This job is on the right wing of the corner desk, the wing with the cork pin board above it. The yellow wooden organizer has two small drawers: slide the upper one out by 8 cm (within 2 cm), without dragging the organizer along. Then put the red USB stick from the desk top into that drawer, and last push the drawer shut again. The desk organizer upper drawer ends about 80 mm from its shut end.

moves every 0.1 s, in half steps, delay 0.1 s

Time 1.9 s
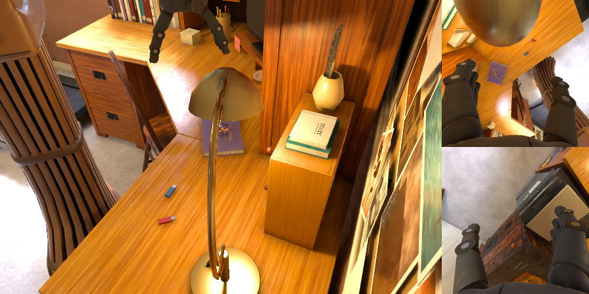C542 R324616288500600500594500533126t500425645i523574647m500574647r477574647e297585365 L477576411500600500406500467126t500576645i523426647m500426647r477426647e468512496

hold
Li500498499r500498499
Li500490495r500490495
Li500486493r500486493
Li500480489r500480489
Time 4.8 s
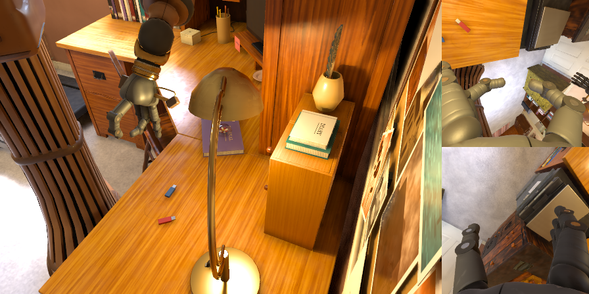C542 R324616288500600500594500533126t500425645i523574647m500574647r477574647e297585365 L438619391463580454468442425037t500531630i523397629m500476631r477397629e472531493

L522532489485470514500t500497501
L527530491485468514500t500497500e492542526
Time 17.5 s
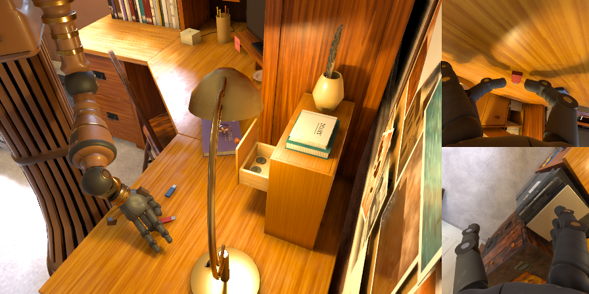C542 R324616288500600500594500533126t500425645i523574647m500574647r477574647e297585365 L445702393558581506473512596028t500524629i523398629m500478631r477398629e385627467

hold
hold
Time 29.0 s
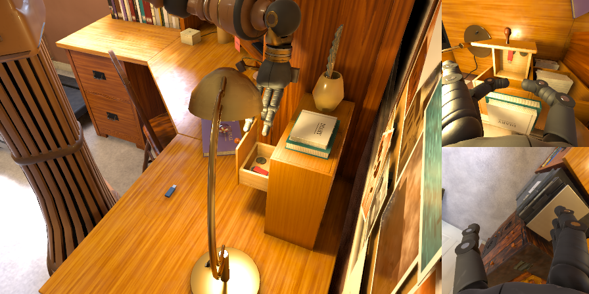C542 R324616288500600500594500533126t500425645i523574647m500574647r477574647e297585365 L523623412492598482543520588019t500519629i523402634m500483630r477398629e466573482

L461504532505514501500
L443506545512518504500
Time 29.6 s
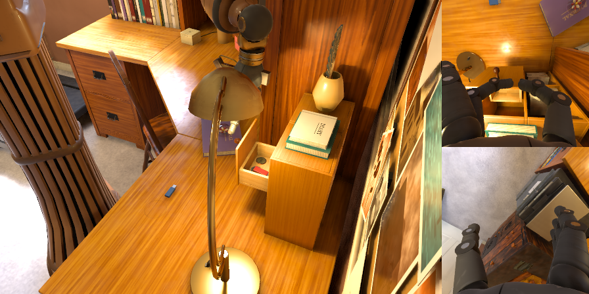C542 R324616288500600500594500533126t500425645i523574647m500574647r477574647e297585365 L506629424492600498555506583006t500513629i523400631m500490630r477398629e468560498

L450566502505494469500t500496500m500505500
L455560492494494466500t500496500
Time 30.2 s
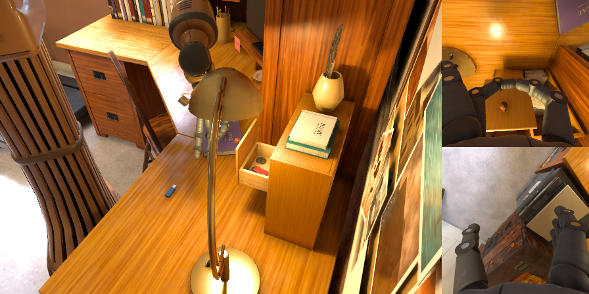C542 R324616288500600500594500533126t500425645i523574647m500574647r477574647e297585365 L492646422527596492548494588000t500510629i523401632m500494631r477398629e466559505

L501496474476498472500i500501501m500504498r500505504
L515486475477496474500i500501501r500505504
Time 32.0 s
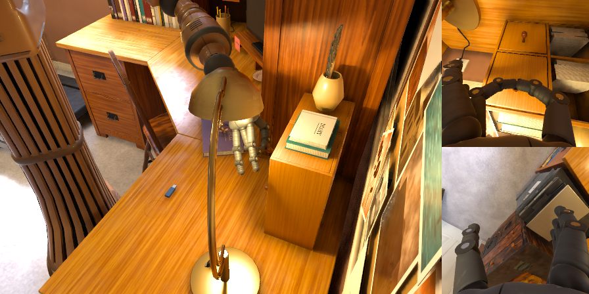C542 R324616288500600500594500533126t500425645i523574647m500574647r477574647e297585365 L519643402546581463550511586000t500510629i523409638m500496630r477409638e460578501

hold
L500500500
hold
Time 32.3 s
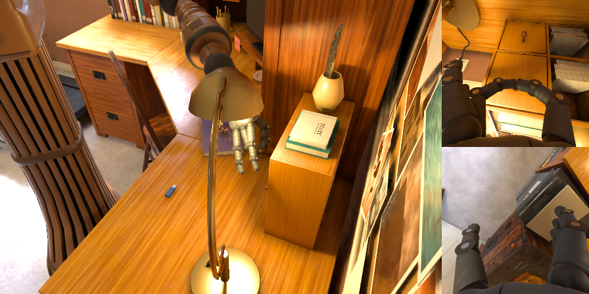C542 R324616288500600500594500533126t500425645i523574647m500574647r477574647e297585365 L519643403546581463550511586000t500510629i523409638m500496630r477409638e460578501

L502500499
hold
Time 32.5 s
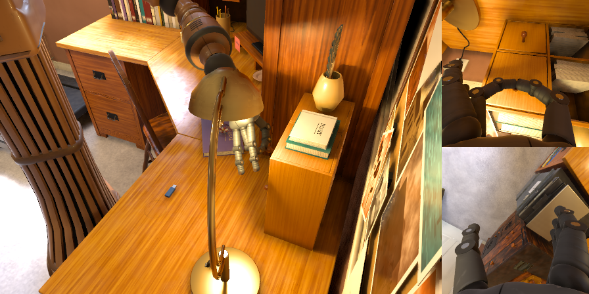C542 R324616288500600500594500533126t500425645i523574647m500574647r477574647e297585365 L519643402546581463550511586000t500510629i523409638m500496630r477409638e460578501

L502498499t500499499
L502498499
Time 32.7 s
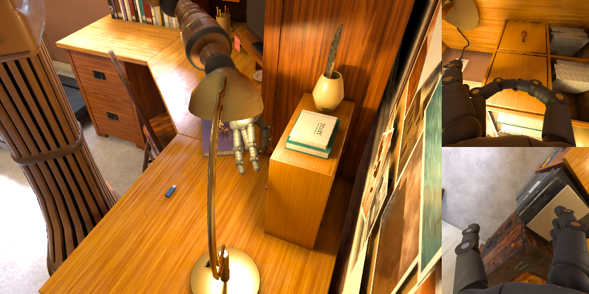C542 R324616288500600500594500533126t500425645i523574647m500574647r477574647e297585365 L520643402546581463550511586000t500510629i523409638m500496630r477409638e460578501

L502498499
L502498499
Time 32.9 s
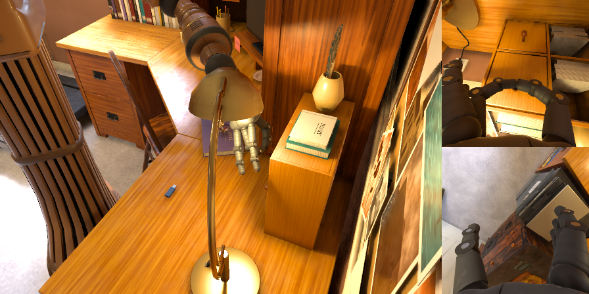C542 R324616288500600500594500533126t500425645i523574647m500574647r477574647e297585365 L520643402546581463550511586000t500510629i523409638m500496630r477409638e460578501

Lt500498499m500503498r500499500
L503498498t500496498i500502501m500506496r500502501
Li500505503m500507495r500506503
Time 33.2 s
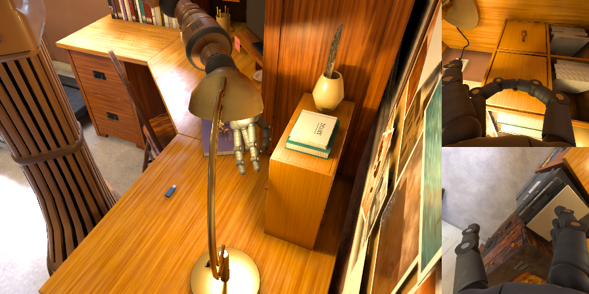C542 R324616288500600500594500533126t500425645i523574647m500574647r477574647e297585365 L520643402546581463550511586000t500510628i523409638m500496630r477409638e460579501

L500500500t500496498i500507504r500505503
L500498500i500507504m500506496r500507504
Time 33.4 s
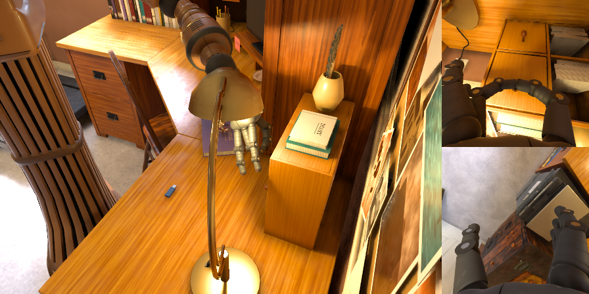C542 R323616288500600500594500533126t500425645i523574647m500574647r477574647e297585365 L520643402546581463550511586000t500510628i523412640m500496629r477413640e460579501

Li500507504r500507503
Lt500497498i500506503m500505497r500506503
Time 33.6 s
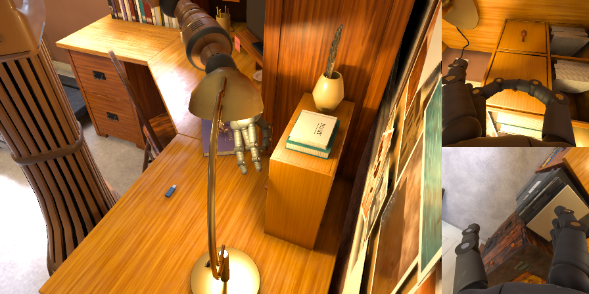C542 R324616288500600500594500533126t500425645i523574647m500574647r477574647e297585365 L520643402546581463550511586000t500510628i523416642m500496629r477415642e460579501

Li500505502r500505502
hold
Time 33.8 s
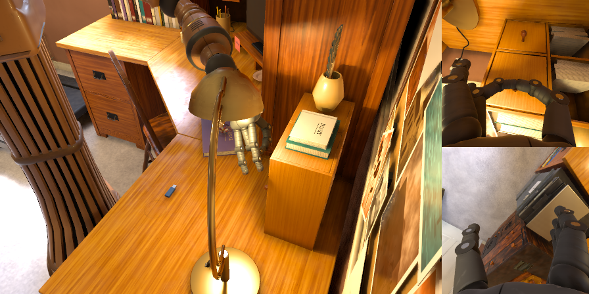C542 R324616288500600500594500533126t500425645i523574647m500574647r477574647e297585365 L520643402546581463550511586000t500510628i523420644m500496629r477420644e460578501

L497498499t500498498m500504497r500502501
L482498506503498498500t500502499i500495498m500499498r500496498
L467498515508496498500t500511501i500484491m500487501r500488493
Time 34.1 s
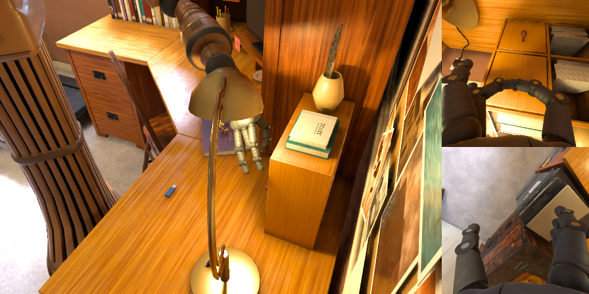C542 R324616288500600500594500533126t500425645i523574647m500574647r477574647e297585365 L520643402546581463550511586000t500510628i523422645m500496629r477422644e460578501

L452500524510494497500t500517501i500482489m500479502r500482489
L444498527509492495500i500481487m500480502r500484490
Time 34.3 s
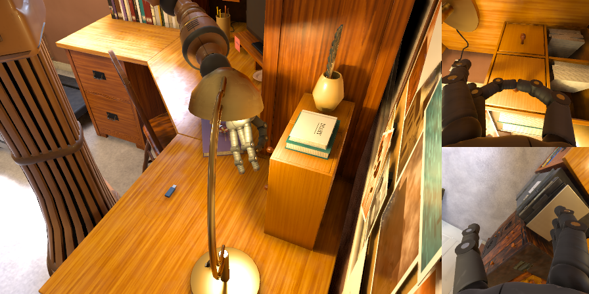C542 R324616288500600500594500533126t500425645i523574647m500574647r477574647e297585365 L517643404547582466549508587001t500512628i523417643m500494629r477418643e460577502

L451500522510492497500m500488501r500489493
L464500517508494498500i500493494r500493495
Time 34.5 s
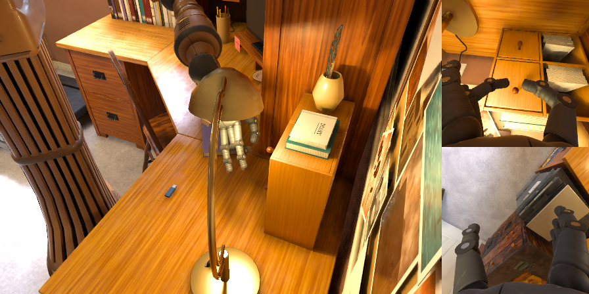C542 R324616288500600500594500533126t500425645i523574647m500574647r477574647e297585365 L510643407550582470546504588025t500522629i523405635m500480631r477406635e460575505

L480500510t500501500m500499500r500495496
Lm500501500
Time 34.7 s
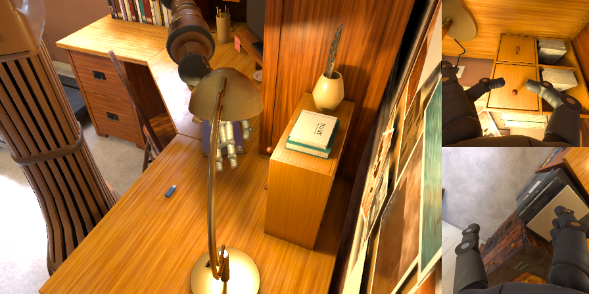C542 R323616288500600500594500533126t500425645i523574647m500574647r477574647e297585365 L506643409551582474544501590033t500526628i523399630m500475631r477401632e460575506

hold
Lt500499501
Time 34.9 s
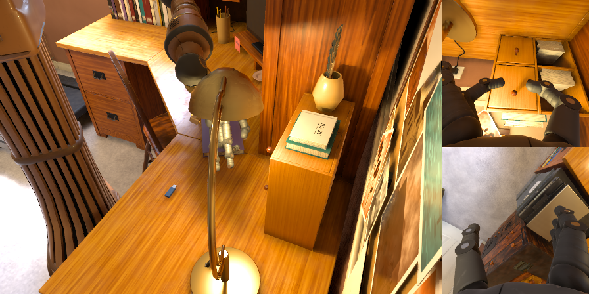C542 R324616288500600500594500533126t500425645i523574647m500574647r477574647e297585365 L505643409551582474544501590034t500526628i523398629m500475631r477399630e460574506

L498498501r500499499
L498498501502500499500m500501500
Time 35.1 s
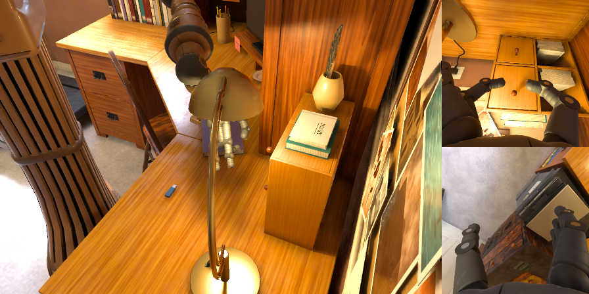C542 R324616288500600500594500533126t500425645i523574647m500574647r477574647e297585365 L506643409551582474544501590032t500526629i523398629m500476631r477398630e460574506

Lt500499500
hold
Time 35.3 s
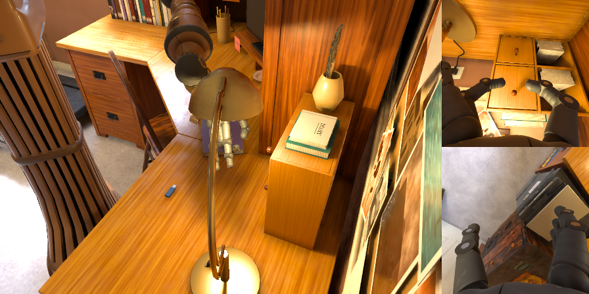C542 R324616288500600500594500533126t500425645i523574647m500574647r477574647e297585365 L505643409552582475544500590032t500526629i523398629m500476631r477398629e460574506

hold
hold
